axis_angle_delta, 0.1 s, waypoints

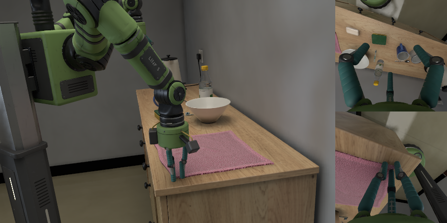R 58 -495 815, 0 0 -100, -99 -14 0, 19. L 487 -7 1090, 0 0 -100, 0 100 0, 102. Camera -516 -938 1197, 76 60 -27, 60 -80 -8

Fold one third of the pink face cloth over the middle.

right position: 0.4 0.0 -0.1; rotation: -0.55 -0.82 0.14 0.2; gripper: 1.0
left position: 0.0 0.0 0.0
